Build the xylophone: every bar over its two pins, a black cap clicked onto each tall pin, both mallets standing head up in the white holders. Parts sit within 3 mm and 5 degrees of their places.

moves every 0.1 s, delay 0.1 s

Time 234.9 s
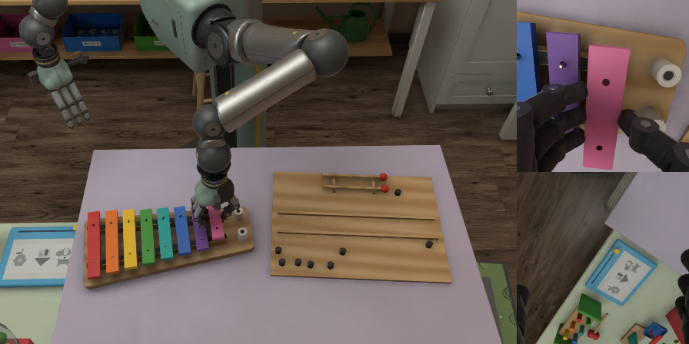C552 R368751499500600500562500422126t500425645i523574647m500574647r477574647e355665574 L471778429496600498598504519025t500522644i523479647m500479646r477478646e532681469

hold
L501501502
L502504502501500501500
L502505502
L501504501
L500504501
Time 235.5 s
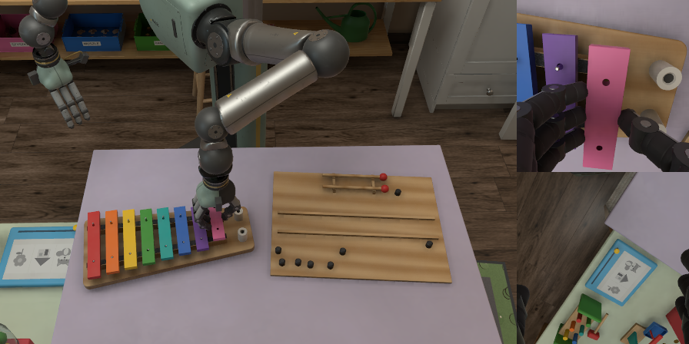C552 R368751499500600500562500422126t500425645i523574647m500574647r477574647e355665574 L471780429495600499598505519025t500522644i523479647m500479646r477478646e533682469

L500505501
L500505502
L501505502
L501505502
L500504501
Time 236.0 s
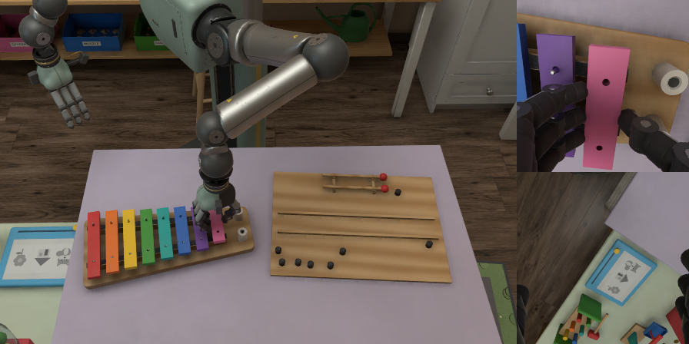C552 R368751499500600500562500422126t500425645i523574647m500574647r477574647e355665574 L471783429495600499598505519025t500522644i523479647m500479646r477478646e533684468

L500504501
L500504501
hold
hold
Lt500489497r500506499
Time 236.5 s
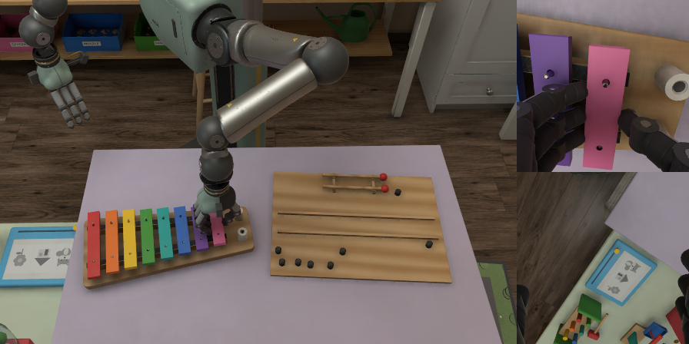C552 R368751499500600500562500422126t500425645i523574647m500574647r477574647e355665574 L471785429495600499598505519025t500522644i523479647m500479646r477479646e533685467

Lt500495499i500504499m500503500r500503500
L500498501t500500499i500499500m500499500r500500499
Lt500500499r500499500
L501498502t500500499i500499500
L501497502t500501500i500499500m500499500r500499500
